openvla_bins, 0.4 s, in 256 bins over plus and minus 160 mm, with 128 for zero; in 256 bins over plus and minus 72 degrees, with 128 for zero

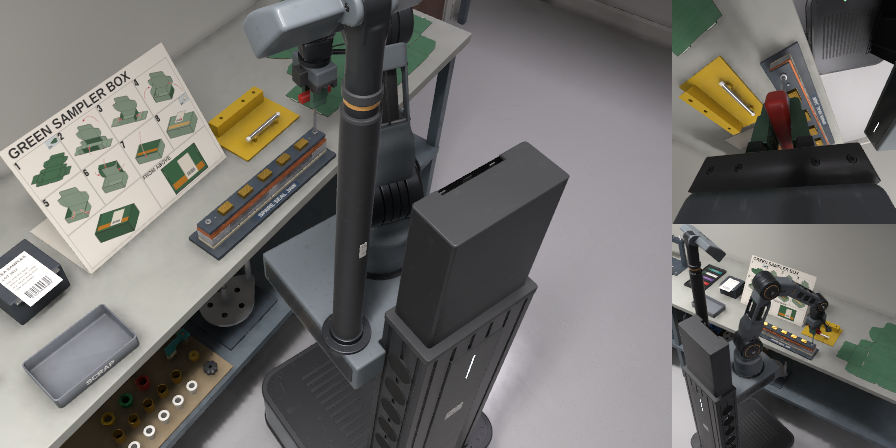R -47 -279 1507, -2 64 77, 58 63 -51, 17. Base. Camera 1168, 2 -63 -77

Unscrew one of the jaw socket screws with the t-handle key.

127 128 128 127 184 195 2 128 128 128
